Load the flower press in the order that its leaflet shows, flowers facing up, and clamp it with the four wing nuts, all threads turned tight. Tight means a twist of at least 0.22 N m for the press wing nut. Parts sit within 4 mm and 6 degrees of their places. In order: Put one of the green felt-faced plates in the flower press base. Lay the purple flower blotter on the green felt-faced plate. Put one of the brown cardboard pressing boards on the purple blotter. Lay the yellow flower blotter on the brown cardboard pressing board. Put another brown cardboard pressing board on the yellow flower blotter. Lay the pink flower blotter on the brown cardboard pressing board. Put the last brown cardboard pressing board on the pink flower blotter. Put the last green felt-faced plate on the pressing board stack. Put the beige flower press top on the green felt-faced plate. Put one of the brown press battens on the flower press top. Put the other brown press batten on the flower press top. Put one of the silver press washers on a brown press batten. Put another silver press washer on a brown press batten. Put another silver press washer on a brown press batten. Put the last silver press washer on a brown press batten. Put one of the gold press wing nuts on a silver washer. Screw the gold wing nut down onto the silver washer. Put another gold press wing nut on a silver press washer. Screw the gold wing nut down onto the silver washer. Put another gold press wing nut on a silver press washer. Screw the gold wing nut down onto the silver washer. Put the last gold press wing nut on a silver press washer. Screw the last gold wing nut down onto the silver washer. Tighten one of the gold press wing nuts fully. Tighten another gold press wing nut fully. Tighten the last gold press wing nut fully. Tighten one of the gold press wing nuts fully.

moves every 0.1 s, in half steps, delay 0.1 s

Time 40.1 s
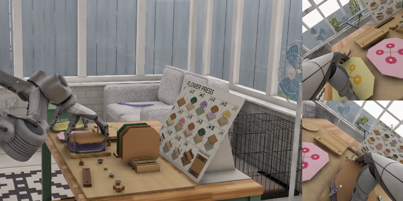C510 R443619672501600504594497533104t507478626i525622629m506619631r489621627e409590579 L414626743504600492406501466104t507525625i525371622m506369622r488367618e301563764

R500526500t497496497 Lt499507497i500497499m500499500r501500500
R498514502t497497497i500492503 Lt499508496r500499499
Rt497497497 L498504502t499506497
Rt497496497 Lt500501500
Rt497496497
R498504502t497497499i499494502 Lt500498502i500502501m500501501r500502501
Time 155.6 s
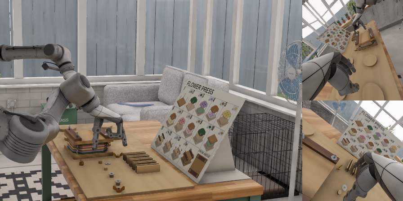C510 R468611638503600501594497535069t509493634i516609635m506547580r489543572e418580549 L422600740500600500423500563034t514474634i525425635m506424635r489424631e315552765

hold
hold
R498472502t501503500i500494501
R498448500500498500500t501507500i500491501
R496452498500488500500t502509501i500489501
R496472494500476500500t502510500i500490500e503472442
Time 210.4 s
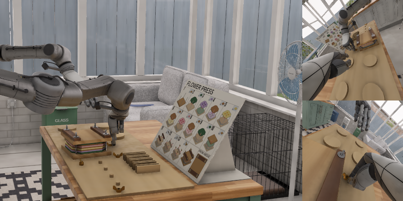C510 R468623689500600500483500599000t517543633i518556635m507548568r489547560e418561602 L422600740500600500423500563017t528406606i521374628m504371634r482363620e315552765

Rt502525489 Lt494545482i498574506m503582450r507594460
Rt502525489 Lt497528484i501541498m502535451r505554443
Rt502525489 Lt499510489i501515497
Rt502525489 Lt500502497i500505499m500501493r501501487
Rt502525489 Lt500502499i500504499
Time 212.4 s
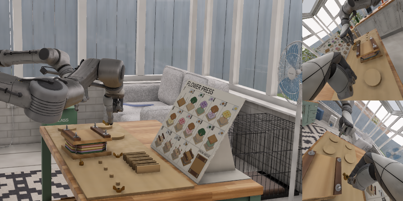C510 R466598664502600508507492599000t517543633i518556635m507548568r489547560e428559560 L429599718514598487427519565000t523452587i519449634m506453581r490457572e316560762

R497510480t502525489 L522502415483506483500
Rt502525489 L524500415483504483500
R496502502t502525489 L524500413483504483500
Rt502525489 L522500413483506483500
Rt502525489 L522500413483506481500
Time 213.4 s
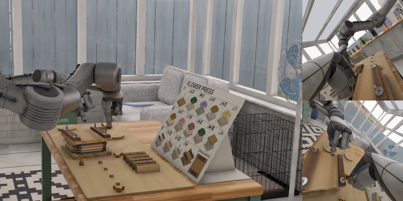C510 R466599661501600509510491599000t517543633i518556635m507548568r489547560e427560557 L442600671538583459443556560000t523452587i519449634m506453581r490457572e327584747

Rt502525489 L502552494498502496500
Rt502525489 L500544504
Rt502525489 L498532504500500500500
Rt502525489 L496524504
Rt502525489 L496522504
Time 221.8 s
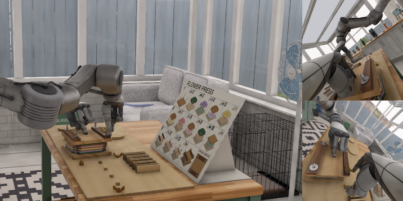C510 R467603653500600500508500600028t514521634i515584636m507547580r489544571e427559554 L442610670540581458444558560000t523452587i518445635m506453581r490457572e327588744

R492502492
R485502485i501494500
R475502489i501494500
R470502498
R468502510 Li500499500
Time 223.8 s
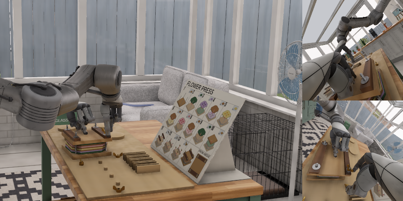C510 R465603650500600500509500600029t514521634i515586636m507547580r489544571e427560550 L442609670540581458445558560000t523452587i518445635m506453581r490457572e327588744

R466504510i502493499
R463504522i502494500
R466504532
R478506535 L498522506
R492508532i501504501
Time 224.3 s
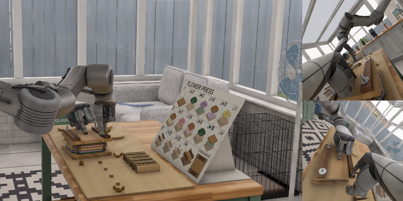C510 R459603653501600500510500600023t514521634i516573634m507547580r489544571e426561552 L443609670540581458445558560000t523452587i518446635m506453581r490457572e327588744

R509506528i500506501 Li499499500
R521504517i500507501
R528504507i500507501
R530502495
R527502485i499505500
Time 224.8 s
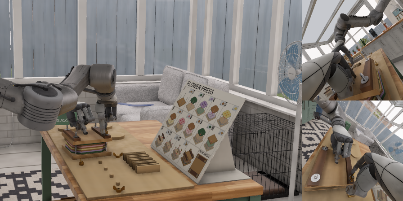C510 R463603657500600500508500600026t514521634i518580636m507547580r489544571e427560557 L442610670540581458445558560000t523452587i518445635m506453581r490457572e327588744

R521502477i498502500 Li500500499
R513504475
R499504476i498497500e497496448
R485504481i499495499 Li500501499
R475502489i500494499
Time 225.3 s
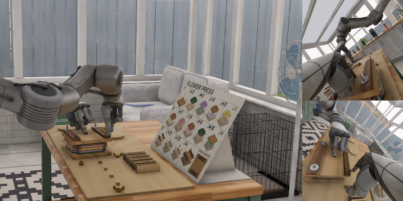C510 R466603651500600500508500600029t514521634i515586636m507547580r489544571e427559551 L442610670540581458445558560000t523452587i518445635m506453581r490457572e327589744

R470502500i501493499
R466504510i502494500
R463504522i502495500
R468504532
R478506537 Li499499500
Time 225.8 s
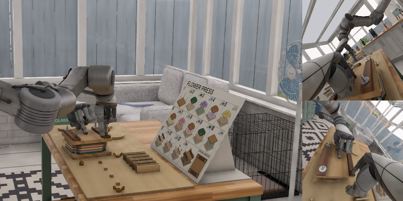C510 R460603652501600500510500600024t514521634i516576635m507547580r489544571e427561551 L443609670540581458445558560000t523452587i518446635m506453581r490457572e327588744

R494506532i501504501
R511506525i500506501
R523504515i500506501
R528504507i499506500
R530502495i499505500
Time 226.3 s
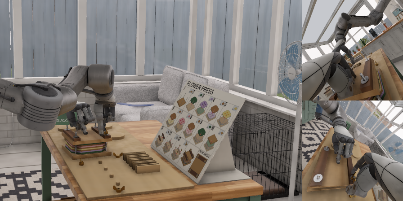C510 R461604658500600500508500600025t514521634i518578635m507547580r489544571e427560557 L442610670540581458445558560000t523452587i518445635m506453581r490457572e327588744

R527500489
R520496491i499502500 Li500501499
R510494498i499499500
Ri499497500
Ri500496500
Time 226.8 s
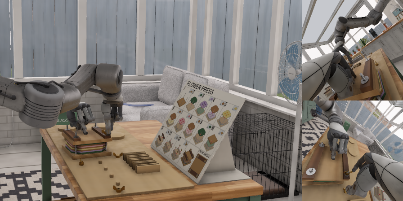C510 R467602656500600500508500600028t514521634i516584636m507547580r489544571e428559556 L442610670540581458445558560000t523452587i518445635m506453581r490457572e327588744

Ri500496500
Ri500496500
R498500502i500495500
R498484502i501495499
R498470502i501495499
R498476502
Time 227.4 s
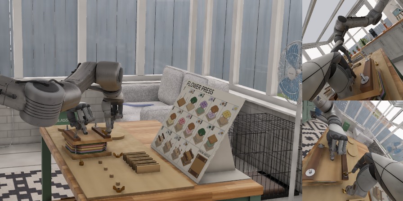C510 R466599655500600500509500600026t514521634i516579635m507547580r489544571e428557556 L442610670540581458445558560000t523452587i518445635m506453581r490457572e327588744

Ri500501500
Li500501499
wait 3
Li500501499
R496504504 Li500501499
Li500501499
Li500501499
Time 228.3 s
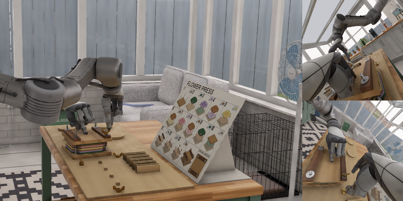C510 R466598656500600500508500600026t514521634i516580635m507547580r489544571e429556556 L442610670540581458445558560000t523452587i518445635m506453581r490457572e327588744

R500502502
hold
R508502500500508500500t501504500i500498501
R524504495500520500500t501507500i500494500
R536504492500530500500t502510500i500491500
R542504490500534500500t501505500i500494500
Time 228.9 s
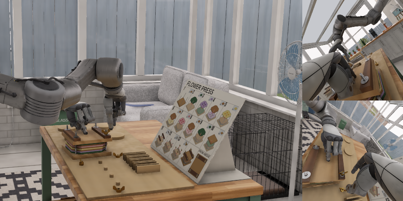C510 R471598654500600500521500598017t515527634i516575635m507547580r489544571e428557556 L442610670540581458445558560000t523452587i518445635m506453581r490457572e327588744

R538516492500532500500t501504500i500495500
R528536495498524500500t500503499i500497499
R516556497498514498500t501510497i501490497m500500498r500500498
R506568500500506498500t500501500i500499500m500501500r500500501
R500568502t500503500i500497500m500500499r500500499
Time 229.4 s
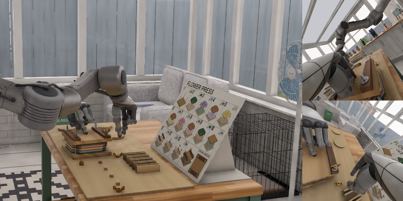C510 R478608653500600500539500592004t516536633i517566634m507547579r489544570e427563556 L442610670540581458445558560000t523452587i518445635m506453581r490457572e327588744

R498560502t500507498i501492498m500500497r500500497
R496542502t500499500i500501500m500500501r500500501
R498520502t499495501i499505501
hold
Ri499503501 Li500502499
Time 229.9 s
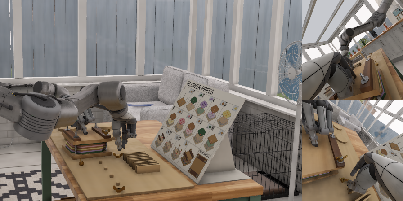C510 R478616653500600500539500592008t516533634i517568635m507547580r489544572e425567557 L442610670540581458445558560000t523452587i518445635m506453581r490457572e327588744

hold
R498510502e499496474
R498522500
R498528500
R498526502
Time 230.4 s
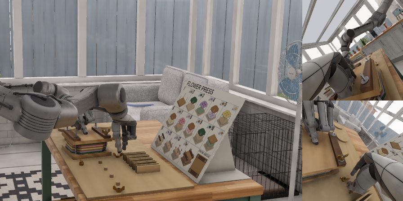C510 R477620652500600500539500592010t516532634i516569635m507547580r489544572e424568557 L443609670540581458445558560000t523452587i518445635m506453581r490457572e327588744

R498522502
R498518502
R498514502
hold
hold
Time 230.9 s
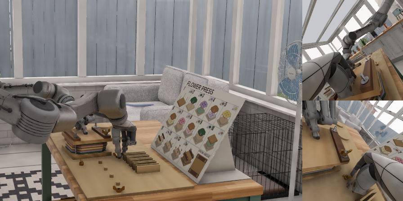C510 R477623652500600500539500592010t516532634i516569635m507547580r489544572e424570557 L443609670540581458445558560000t523452587i518445635m506453581r490457572e327588744

hold
Rt500503500i500497500
Rt501504500i501495500
hold
Rt501503500i501495500
Rt500503500i500496500
Rt500503500i500495500
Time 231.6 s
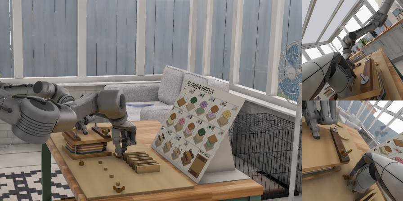C510 R477623652500600500539500592003t516536634i517563636m507547580r489544572e424570557 L443610670540581458445558560000t523452587i518445635m506453581r490457572e327588744

Rt500503500i500495500
Rt501503500i501495500
Rt501503501i501495500
Rt500503501
Rt500504499i500494498r500500499
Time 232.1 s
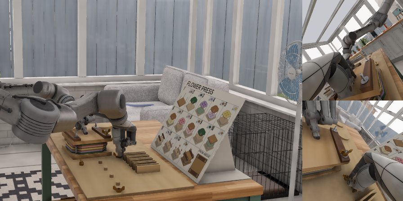C510 R477623652500600500539500592000t517540635i518557636m507547580r489544572e424570557 L443610670540581458445558560000t523452587i518445635m506453581r490457572e327588744

Rt501514494i502484493m500500497r500500497
Rt503524489i505475488
Rt503528487i505474486m500500496r500500497
Rt503528488i505474487m500500497r500500497
Rt503527488m500500497r500500497
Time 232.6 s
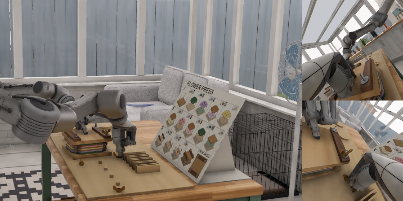C510 R477623652500600500539500592000t517542634i518555635m507547576r489544568e424570557 L443609670540581458445558560000t523452587i518445635m506453581r490457572e327588744

Rt503527488m500500497r500500497
Rt503527488m500500497r500501497
Rt503527488m500500497r500501497
R498498502t503527488m500500497r500501497
R498488502t503527488m500500497r500501497
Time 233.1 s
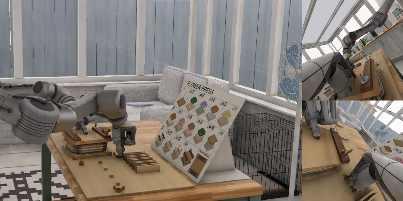C510 R477623652500600500539500592000t517542634i518555635m507547572r489545563e424570557 L443610670540581458445558560000t523452587i518445635m506453581r490457572e327588744

R498474502t503527488m500500497
R500458502t503527488m500501498r500501499
R500442502t503527488r500501499
R498426502t503527488m500501499
R488420501t503527488
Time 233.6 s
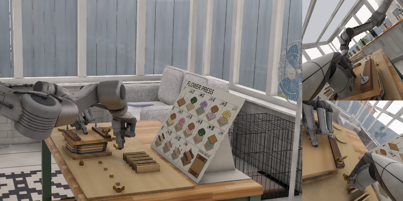C510 R478612652500600500539500592000t517542634i518555635m507548568r489546560e426563556 L443610670540581458445558560000t523452587i518445635m506453581r490457572e327588744

R470428500500498502500t503527488
R444448495502498502500t503527488
R415478490504496500500t503527488
R397498487506494500500t503527488
R389506488506494500500t503527488
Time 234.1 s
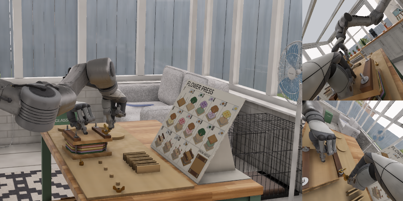C510 R463597651501600503537497593000t517542634i518555635m507549567r489546560e425562546 L443610670540581458445558559000t523452587i518445635m506453581r490457572e327588744

R397510489506494502500t503527488e474524427
R411514490504496502500t503527488
R438514495502496502500t503527488
Rt503527488
R492506504t503527488
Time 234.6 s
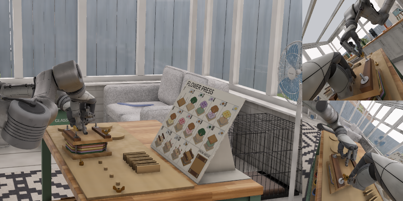C510 R441599648502600508534492594000t517542634i518555635m507549567r489546560e422568539 L443609670540581458445558560000t523452587i518445635m506453581r490457572e327588744

Rt503527488
R498504502t503527488
Rt503527488
Rt503527488
R500504502t503527488
Rt503527488
Rt503527488
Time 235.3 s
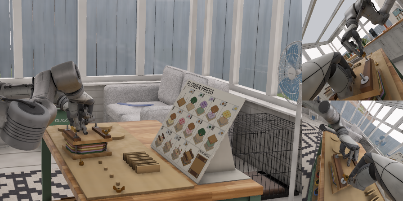C510 R441599648501600508534493594000t517542634i518555635m507549567r489546560e422568539 L443610670540581458445558560000t523452587i518445635m506453581r490457572e327588744

Rt503527488
Rt503527488
Rt503527488
R500506502500500504500t503527488
R500510502502502506500t503527488
R500512502t503527488
R500514502t504527488
R500516502t504527488
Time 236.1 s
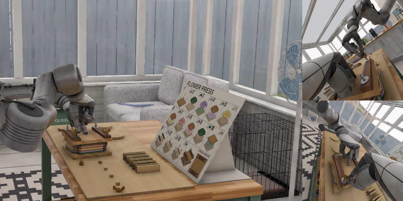C510 R442601648498600509535492593000t517542634i518555635m507549567r489546560e421570539 L443609670540581458445558560000t523452587i518445635m506453581r490457572e327588744

R498516502t504527488
R498512504t504527488
Rt503527488
Rt504527488
Rt504527488
R498506502500498502500t502521491i503480491
R498506500498494500500t501507498i501493498
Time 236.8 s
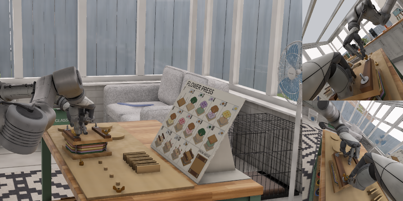C510 R442603648499600509535492594000t517542634i518555635m507549567r489546560e420570539 L443610670540581458445558560000t523452587i518445635m506453581r490457572e327588744

R498504498496492498500t500499500i499500500
R498504496496490500500
R498506494496490500500t500498500i500499499
R498504492496490498500i501501500
R498504492496490498500t500497500i500506501
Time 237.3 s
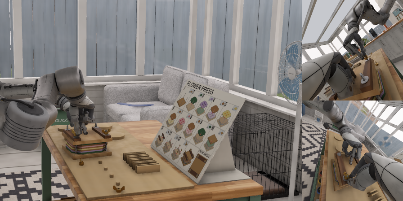C510 R441603647499600506527494596000t517540634i518558636m507549567r489546560e421567538 L443610670540581458445558559000t523452587i518445635m506453581r490457572e327588744

R498504494496490500500t499493500i499509498m500499504r500499503
R498504494496490500500t499490500i498517498m500498507r500499506
R498502494496490500500t498489500i498522495m500497506r500499506 Li500503499
R498500496496490498500t498489500i498519498m500500506r500499506
R500500496496490498500t498489500i499508501m500500505r500499505
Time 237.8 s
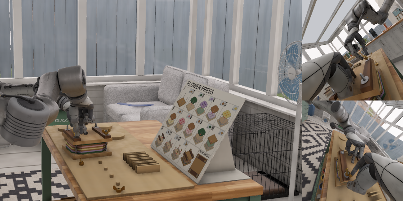C510 R441603644499600503518497598017t515529634i516578633m507546574r489545566e422564537 L443610670540581458445558560000t523452587i518445635m506453581r490457572e327588744

R500502496496490500500t499493500i501500502m500501505r500499504
R500502496496490500500t500497500i501497502
R500500494496490500500
R501500486498494500500t500501500i500498500
R501502480i500499500 Li501503498
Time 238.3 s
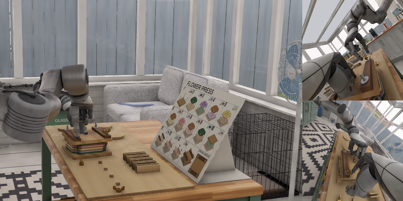C510 R441602642500600500509500600027t514521634i516581636m507547580r489544571e423561536 L443610670540581458445558560000t523452587i518445635m506453581r490457572e327588744

R491504478
R481504485
R474504493
R468504504i501496499
R467504514i502495499
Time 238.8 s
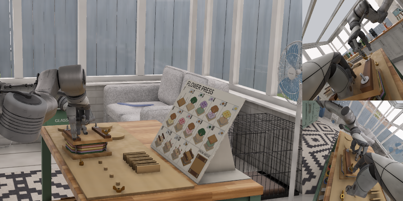C510 R439602637500600500510500600027t514521634i515583636m507547580r489544571e422562531 L443609670540581458445558559000t523452587i518445635m506453581r490457572e327588744

R465504526
R478504531
R486506533i501502501 Li500503499
R503504530i500505501
R515504523i500506501
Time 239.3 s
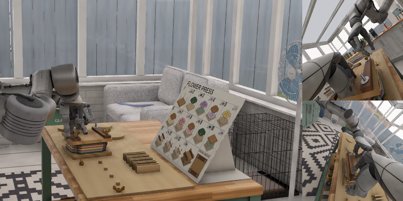C510 R433602643500600500509500600024t514521634i517576635m507547580r489544571e423564537 L443609670540581458445558560000t523452587i518445635m506453581r490457572e327588744

R525504513i499506501
R530504502i499505501
R530502491i499504501
R527502483i499503500 Li500504498
R517502475i499500500
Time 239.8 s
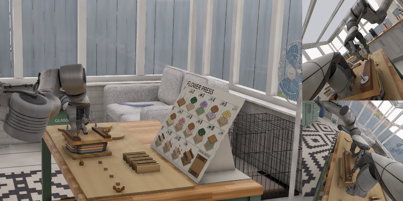C510 R440603643500600500508500600028t514521634i517584636m507547580r489544571e423562537 L442610670540581458445558559000t523452587i518445635m506453581r490457572e327588744

R507504474
R495504476i499496499
R483502483i499494499
R474504493i500493499
R468504504i501492499
